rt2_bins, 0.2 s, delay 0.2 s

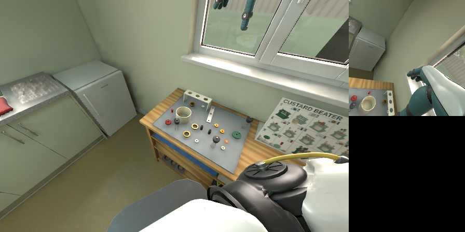R 371 -348 1494, 26 0 -97, 97 0 26, 96, tips 15 -12 123, 21 106 124, 4 106 125, -13 107 122, -28 104 102. Base. Head -25 48. Camera 61 -38 1542, 61 -28 -74, -42 -91 0

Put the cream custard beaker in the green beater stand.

0 133 120 118 127 132 130 0 128 128 128 128 128 128 128 128 128 128 128 128 128 128 128 128 128 128 128 128
